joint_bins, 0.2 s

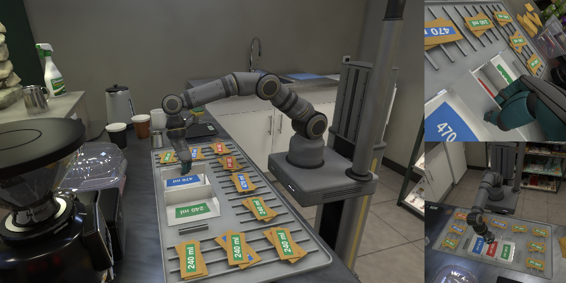R joints -7 43 -6 60 25 79 -100, 554 79 77, 4 -28 -96, -12 95 -28, 0, tips 12 33 104, 17 42 105, 2 42 105. Torso joints 496. Base. Camera 632 835 509, -20 -89 -40, -97 24 -3

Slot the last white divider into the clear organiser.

127 129 128 127 128 128 129 0 128 128 128 128 128 128 128 128 128 128 128 128 128
